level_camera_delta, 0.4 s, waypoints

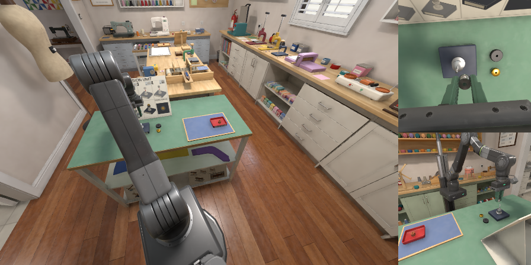R -393 535 679, 0 100 0, 97 0 26, 21. Base. Camera 675, 0 72 70, 100 0 0

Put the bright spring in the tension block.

R481498497500497500496 B500500500
